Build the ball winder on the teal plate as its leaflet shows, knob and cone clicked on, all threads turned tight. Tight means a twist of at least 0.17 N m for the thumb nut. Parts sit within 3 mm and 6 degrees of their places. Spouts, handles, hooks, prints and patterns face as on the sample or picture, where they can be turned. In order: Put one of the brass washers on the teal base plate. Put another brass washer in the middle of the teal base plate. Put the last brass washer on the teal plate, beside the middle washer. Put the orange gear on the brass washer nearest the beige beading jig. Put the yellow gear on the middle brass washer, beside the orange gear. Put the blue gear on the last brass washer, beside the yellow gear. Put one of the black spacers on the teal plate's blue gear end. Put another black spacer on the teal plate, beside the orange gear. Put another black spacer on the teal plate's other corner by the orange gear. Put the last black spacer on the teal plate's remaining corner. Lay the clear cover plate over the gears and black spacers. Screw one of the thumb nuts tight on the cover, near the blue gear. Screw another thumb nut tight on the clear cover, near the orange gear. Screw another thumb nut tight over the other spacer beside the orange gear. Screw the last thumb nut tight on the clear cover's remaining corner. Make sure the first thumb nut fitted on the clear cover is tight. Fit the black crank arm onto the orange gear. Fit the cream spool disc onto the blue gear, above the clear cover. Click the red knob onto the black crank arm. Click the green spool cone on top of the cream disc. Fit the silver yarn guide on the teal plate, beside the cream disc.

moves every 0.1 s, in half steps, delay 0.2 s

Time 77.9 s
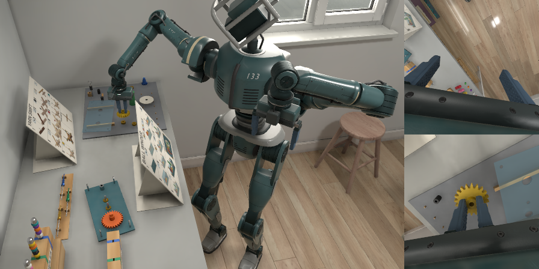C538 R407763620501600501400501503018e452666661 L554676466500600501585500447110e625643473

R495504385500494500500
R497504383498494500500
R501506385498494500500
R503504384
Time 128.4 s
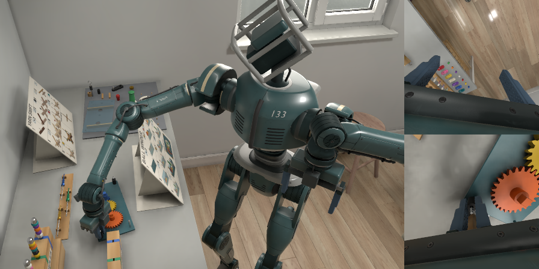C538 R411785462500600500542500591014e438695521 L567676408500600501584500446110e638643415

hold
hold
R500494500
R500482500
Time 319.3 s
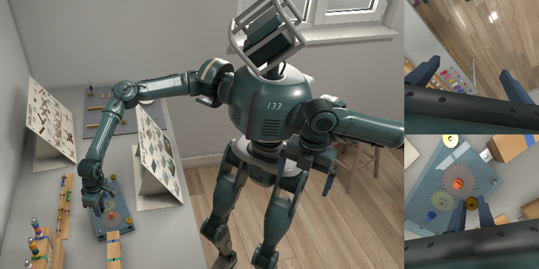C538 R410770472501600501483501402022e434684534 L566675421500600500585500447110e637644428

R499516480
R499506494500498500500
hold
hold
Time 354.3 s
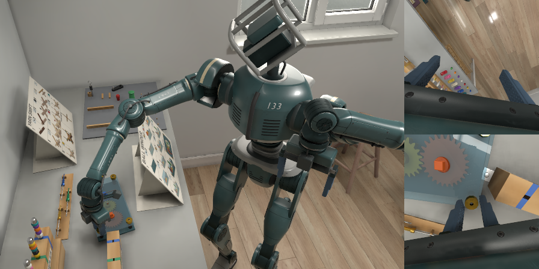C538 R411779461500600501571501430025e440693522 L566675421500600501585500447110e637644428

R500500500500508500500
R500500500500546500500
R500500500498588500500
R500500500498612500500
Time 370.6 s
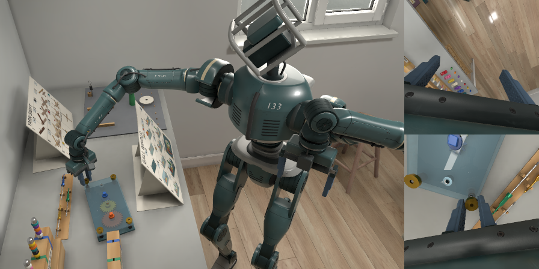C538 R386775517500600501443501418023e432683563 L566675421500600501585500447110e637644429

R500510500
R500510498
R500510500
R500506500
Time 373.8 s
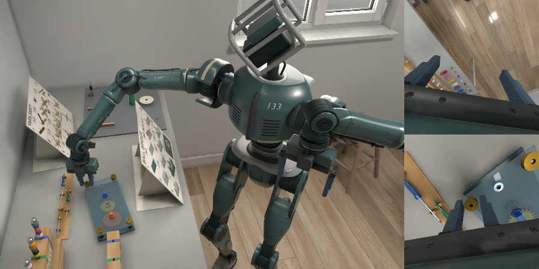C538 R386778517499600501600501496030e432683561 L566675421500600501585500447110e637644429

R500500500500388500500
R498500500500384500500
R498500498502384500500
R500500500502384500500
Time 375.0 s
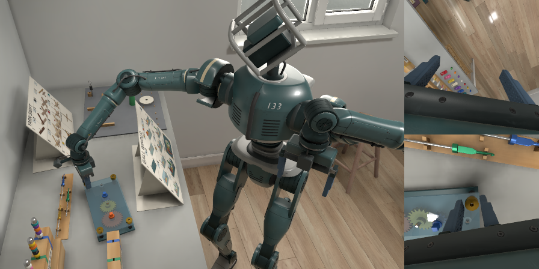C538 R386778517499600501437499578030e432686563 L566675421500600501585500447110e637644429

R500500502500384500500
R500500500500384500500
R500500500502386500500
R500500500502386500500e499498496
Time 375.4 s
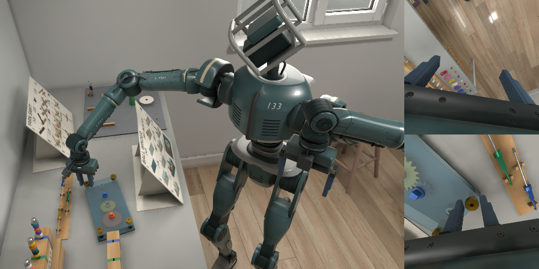C538 R386778517499600501400499506030e433687563 L566675421500600501585500447110e637644428

R500500498500384500500
R500500498500384500500
R500500500500384500500
R500500502500384500500
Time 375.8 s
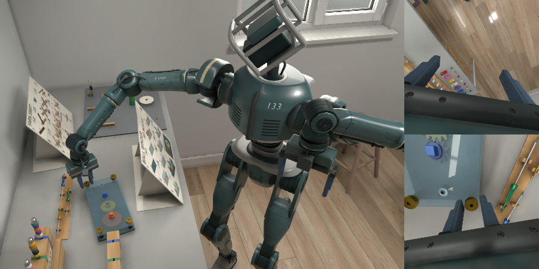C538 R386778517499600501428500431030e433687563 L566675421500600501585500447110e637644428

R500500500500384500500
R500500500502384500500
R500500500500384502500e498498498
R500500500500392500500
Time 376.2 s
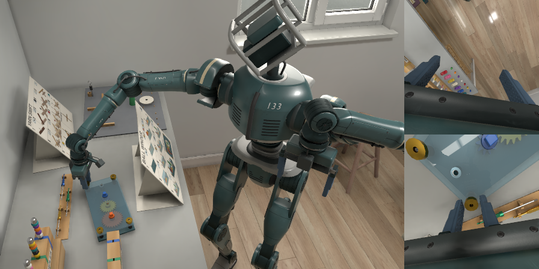C538 R386778517500600501503501400030e433688564 L566675421500600501585500447110e637644429

R500500500500430500500
hold
hold
R500500500500500500470
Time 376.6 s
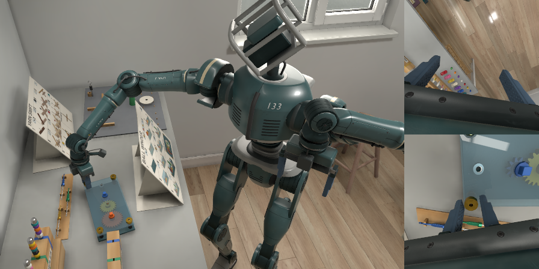C538 R386778517500600501560501420030e433688563 L566675421500600501585500447110e637644429

hold
hold
hold
R502500500500508500500
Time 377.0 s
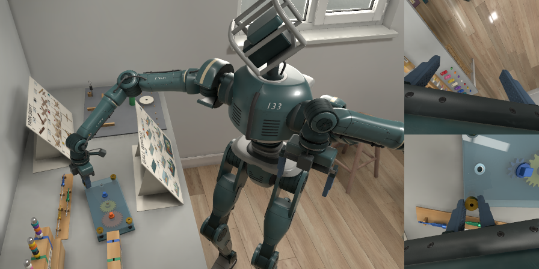C538 R386778517499600501561501420022e433688564 L566675421500600501585500447110e637644429

R500500500500546500500
R500500500500588500500
R502500500500612500500
R502500498498616500500
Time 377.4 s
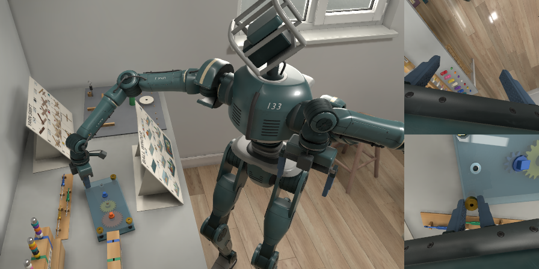C538 R386778517499600501542501409022e433688563 L566675421500600501585500447110e637644429

R502500498498616500500e497496496
R502500498498616500500
R502500498498616500500
R502500498498616500500
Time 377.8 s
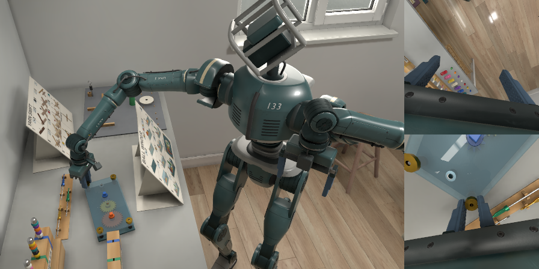C538 R386778517499600501462501408022e433688563 L566675421500600501585500447110e637644429

R502500498498614500500
R500500498498614500500e499492496
R500500498498616500500
R500500498498616500500
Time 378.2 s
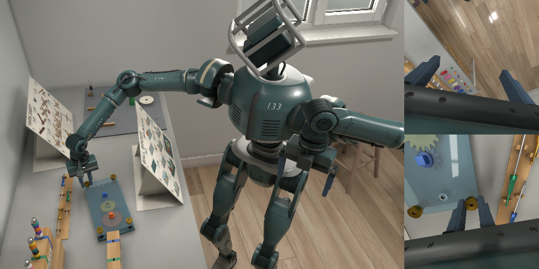C538 R386778517500600502406500465022e433688563 L566675421500600501585500447110e637644429

R500500498498616500500
R500500498498616502500
R500498498498616502500
R500498500498616500500
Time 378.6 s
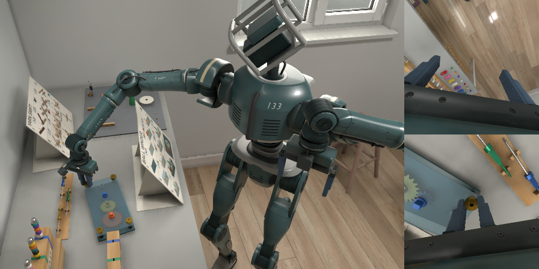C538 R386778517500600502411499546022e432687562 L566675421500600501585500447110e637644428

R500498500498616500500
R500498498498616500500e497492494
R500498498500616500500
R500498498500616500500
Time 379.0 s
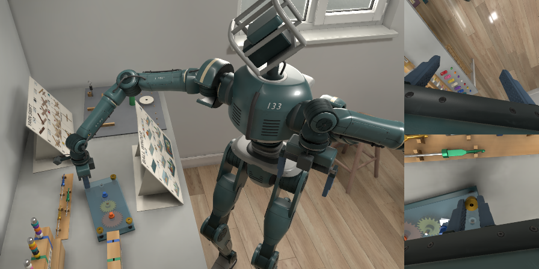C538 R386778517500600501474499597022e432687563 L566675421500600501585500447110e637644428

R500498500498616500500
R500498500498616500500
R500498500500616500500
R500498500500616500500
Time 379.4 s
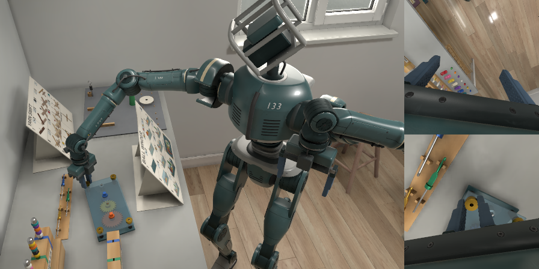C538 R386778517500600501554499584022e432685562 L566675421500600501585500447110e637644428

R500498500498616500500e500490500
R500498500498610500510
R500498500500570500508
R500498500500528500500
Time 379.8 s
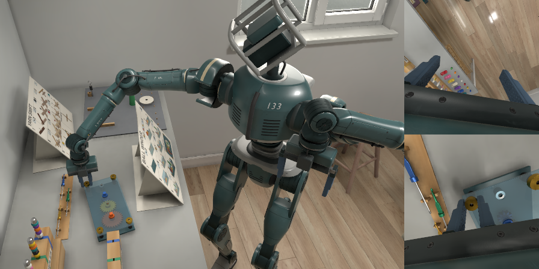C538 R386778517500600501598500517022e432685561 L566675421500600501585500447110e637644428

hold
hold
hold
R500500500500454500500
R500500500500408500500
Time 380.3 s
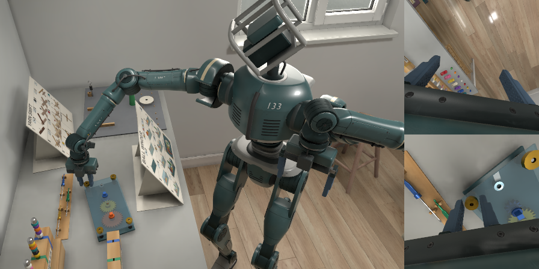C538 R386778517500600501600500496030e432684561 L566675421500600501585500447110e637644428

R500500500500386502500
R500500502500384502500
R500500500502384500500
R500502500502384500500
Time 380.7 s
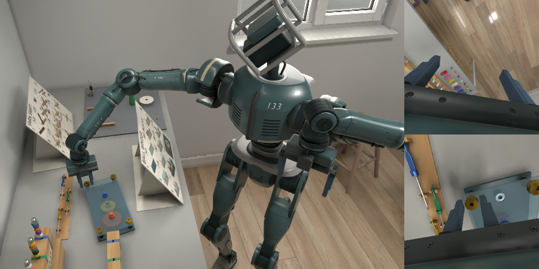C538 R386778517499600501589500546030e432685562 L566675421500600501585500447110e637644428

R502500498500384500500e500498500
R500500500500384500500
R500498500500384500500
R500500500500384500500
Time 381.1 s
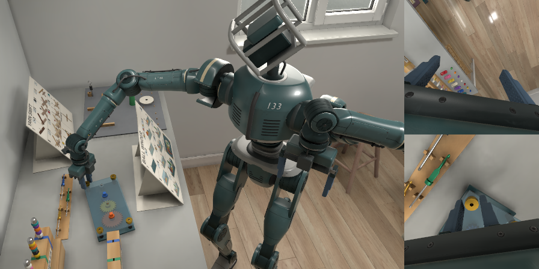C538 R386778517500600501526499597030e432686562 L566675421500600501585500447110e637644428

R500500500500384500500
R500500500500384502500
R500500500500384502500
R500500500500384500500e500498500
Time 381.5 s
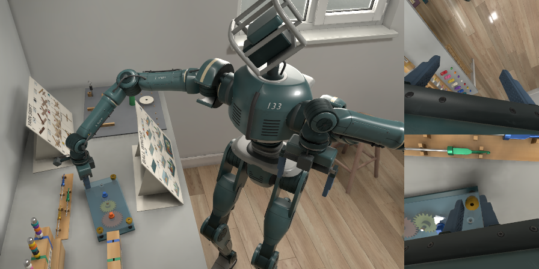C538 R386778517500600501446499584030e432686563 L566675421500600501585500447110e637644428

R500502500502384500500
R500500498502384500500
R500500498500384500500
R500500500500384500500
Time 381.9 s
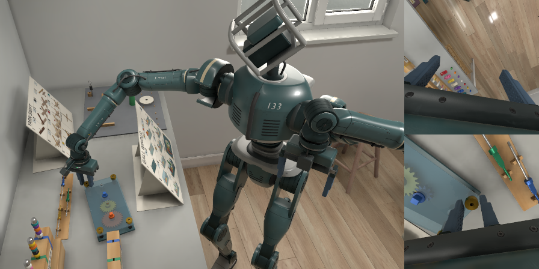C538 R386778517499600501401499517030e432686563 L566675421500600501585500447110e637644429

R500500502500384500500
R500500502502384500500
R500500500500386500500e500496498
R500500498500384500500
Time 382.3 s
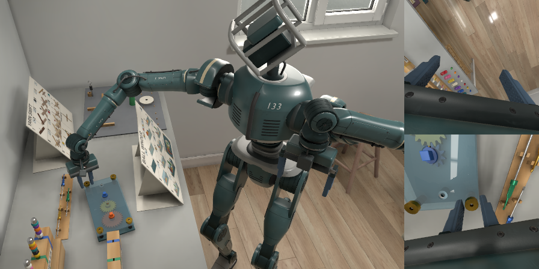C538 R386778517500600501421500438030e433688563 L566675421500600501585500447110e637644429

R500500498500384500500
R500500500502384502500
R500500500500384502500
R500500502500392500500
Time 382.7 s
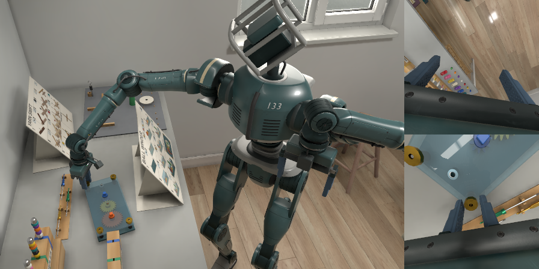C538 R386778517500600501492501400030e433688563 L566675421500600501585500447110e637644428

R500500502500430500500
hold
R500500498500496500500
R500500498500500500471
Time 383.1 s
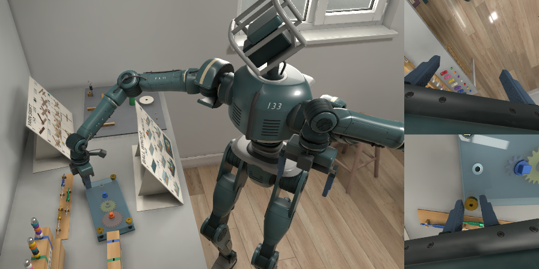C538 R386778517499600501559501419030e433688564 L566675421500600501585500447110e637644428

hold
hold
hold
R502500500500508500500
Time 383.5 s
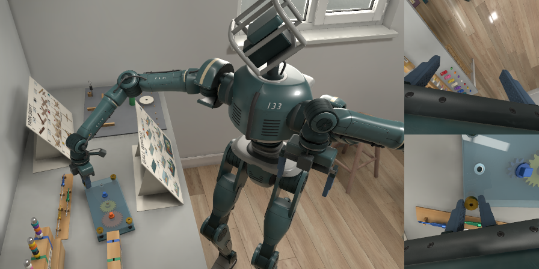C538 R386778517499600501561501420023e433688564 L566675421500600501585500447110e637644428

R502500500500546500500
R502500500500588498500
R502500500500612498500e499496496
R502500500500616500500
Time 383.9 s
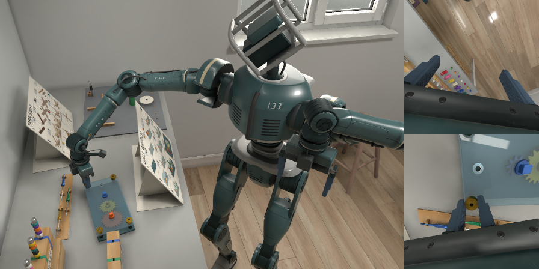C538 R386778517499600501550501414023e433688564 L566675421500600501585500447110e637644428

R502500498498616500500
R502500498498616500500
R502500498498616500500e500492498
R502500498498616500500
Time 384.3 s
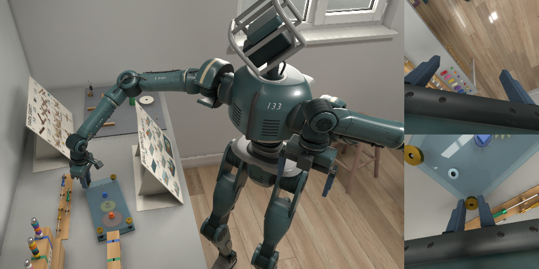C538 R386778517499600501472501404023e433688563 L566675421500600501585500447110e637644428

R502500498498616500500
R502500498498616500500
R502500498498616500500
R500500498498616500500
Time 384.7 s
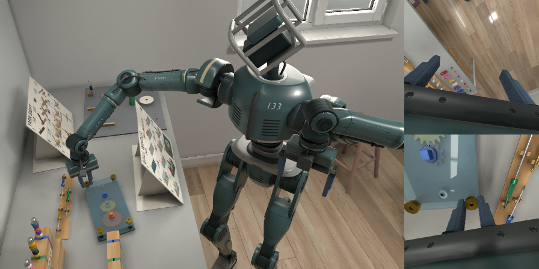C538 R386778517499600502410500456023e433687563 L566675421500600501585500447110e637644428

R500500498498616500500e500494498
R500500498498616500500
R500500498498616500500
R500500498498616500500
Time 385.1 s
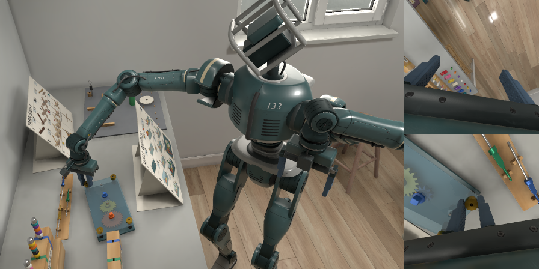C538 R386778517499600501407499537023e432687563 L566675421500600501585500447110e637644428

R500500498498616500500
R500500500498616500500
R500500500498616500500e497492494
R500498500498616500500
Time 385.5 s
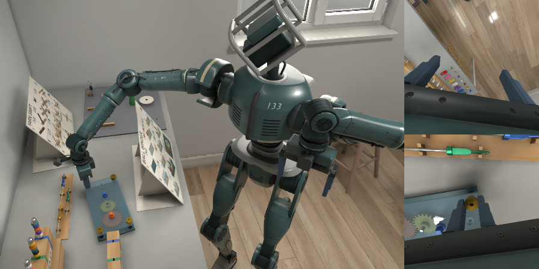C538 R386778517499600501465499594023e432686562 L566675421500600501585500447110e637644429

R500498500500616500500
R500498500498616500500
R500498500498616500500
R500498500498616500500
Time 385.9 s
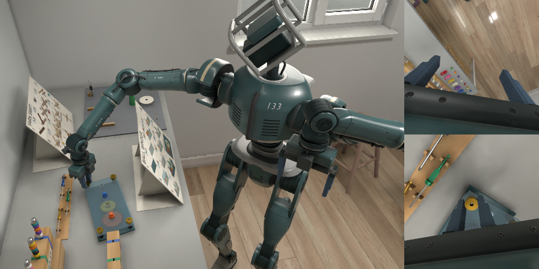C538 R386778517499600501545499589022e432685562 L566675421500600501585500447110e637644428

R500498500500616500500
R500498500500608498510
R500498500500570500508
R500500500500528500500
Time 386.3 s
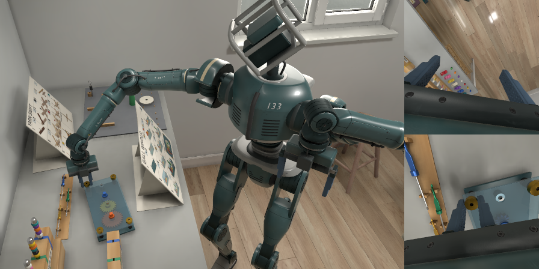C538 R386778517499600501596501527022e432685562 L566675421500600501585500447110e637644429

hold
hold
hold
R500500500500454500500e500496498
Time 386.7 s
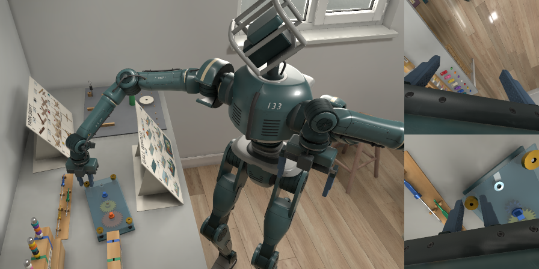C538 R386778517499600501600501496030e432685561 L566675421500600501585500447110e637644428

R500500500500408500500
R500498500500386500500
R500500502500384500500
R500500500500384500500
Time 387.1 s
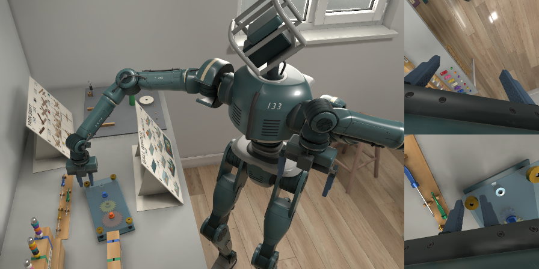C538 R386778517499600501596500527030e432685561 L566675421500600501585500447110e637644428

R500500500502384500500
R500500500500384502500
R500500500500384500500e500498500
R500500500500384500500
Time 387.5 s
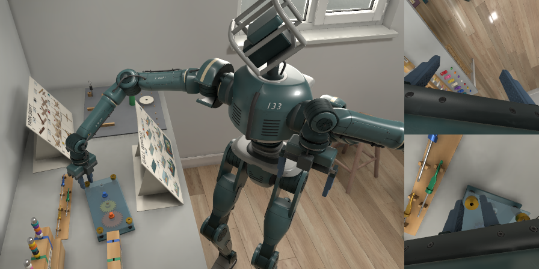C538 R386778517500600501545499589030e432686562 L566675421500600501585500447110e637644428

R500500498500384500500
R500500500500384500500
R500500500500384500500
R500500500500384502500
